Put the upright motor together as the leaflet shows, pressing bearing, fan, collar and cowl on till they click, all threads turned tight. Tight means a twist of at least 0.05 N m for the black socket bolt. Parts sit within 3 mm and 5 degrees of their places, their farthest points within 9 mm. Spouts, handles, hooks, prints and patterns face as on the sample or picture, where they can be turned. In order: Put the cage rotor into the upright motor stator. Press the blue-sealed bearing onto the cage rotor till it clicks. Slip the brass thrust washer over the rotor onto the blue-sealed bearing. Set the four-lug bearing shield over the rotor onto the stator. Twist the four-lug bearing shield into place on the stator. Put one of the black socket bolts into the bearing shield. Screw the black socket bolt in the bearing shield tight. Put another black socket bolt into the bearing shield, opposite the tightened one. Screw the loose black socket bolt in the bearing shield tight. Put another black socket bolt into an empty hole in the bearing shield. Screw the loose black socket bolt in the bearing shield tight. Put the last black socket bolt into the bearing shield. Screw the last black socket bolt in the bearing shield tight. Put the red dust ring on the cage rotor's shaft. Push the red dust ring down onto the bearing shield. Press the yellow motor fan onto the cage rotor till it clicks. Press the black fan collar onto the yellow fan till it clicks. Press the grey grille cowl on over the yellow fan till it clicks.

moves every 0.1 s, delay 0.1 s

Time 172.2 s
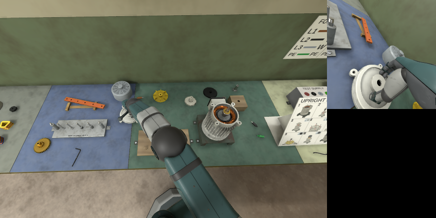C558 R447695366500600500447500585055t515511624i521582625m504581625e504594280 E558558

R501502499t500504500m500495500
Rt500504500i500495500m500495500
Rt500504500i500495500m500495500
Rt500504500i500495500m500495500
Rt500499500i500495500m500501500
Ri500495500m500501500
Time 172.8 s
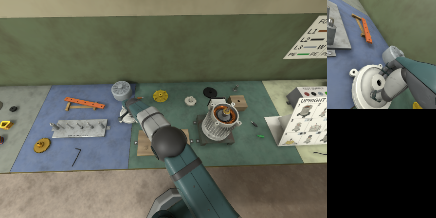C558 R447695366500600500447500585046t515514625i521576626m504575625e504594280 E558558

Rt500501500i500499500m500499500
Rt501510499i500496499m500496499
Rt501518497i500492498m500494498
Rt501522496i500488497m500493498
Ri500488498
Rt501521496i500487498m500492498
hold
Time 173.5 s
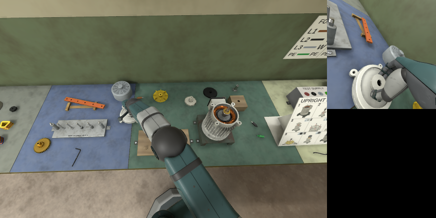C558 R447695365500600500447500585042t515516624i521574625m504574625e504594280 E558558

hold
R500498500
R501493500
R501486499
R503480499
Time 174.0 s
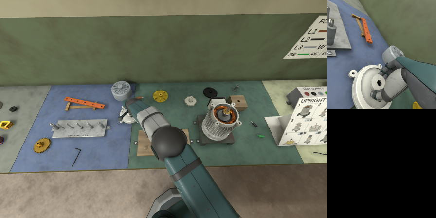C558 R447694365500600500447500585042t515516624i521573625m504574625e505593280 E558558

R509473498500501500500
R516470496500502500500
R525465494500503500500
R532463493500504500500
R538462492500505500500
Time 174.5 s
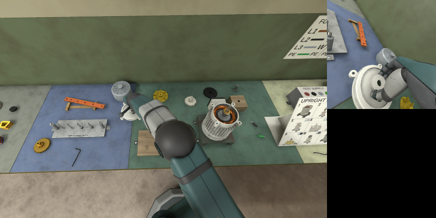C558 R454680364500600500450500586042t515516624i521573625m504574625e509578277 E558558

R542464491500505500500
R544465491499505499500
R545466490499506499500
R547468490499507500500
R548469490500507500500
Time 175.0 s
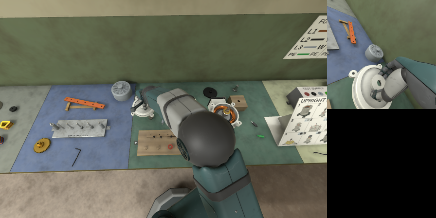C558 R475661359500600500458500591042t515516624i521573625m504574625e521557269 E558558

R548469491500507499500
R548469491499507499500
R548469490499507499500
R549470490500508500500
R549470490500508500500
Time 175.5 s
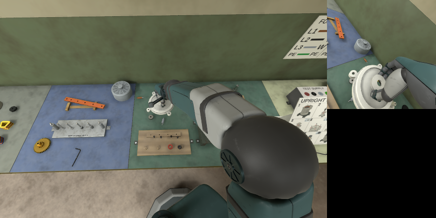C558 R500645353500600500470500595042t515516624i521573625m504574625e533541258 E558558

R550471490499509500500
R550471490499509499500
R550472491500509499500
R551472490500509499500
R552473490500510500500
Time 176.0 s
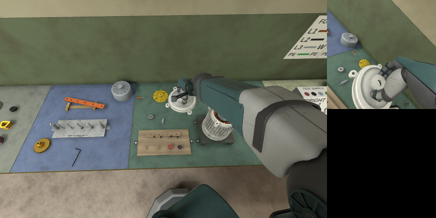C558 R524630348500600500486500599042t515516624i521573625m504574625e544532244 E558558

R552474490500510500500
R553477489499511500500
R554480489499511500500t503521496i499488497m501492498
R555485489500511499500
R553492489500511499500
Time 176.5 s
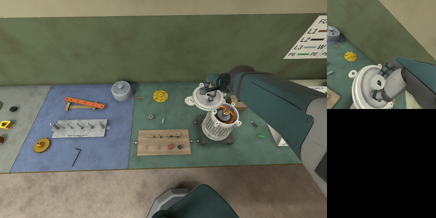C558 R551618342499600500505500600042t515516624i521573625m504574625e550528233 E558558

R548499490500510499500
R540506492500508499500
R531511494500506500500
R520512496499504500500
R511510498500502500500
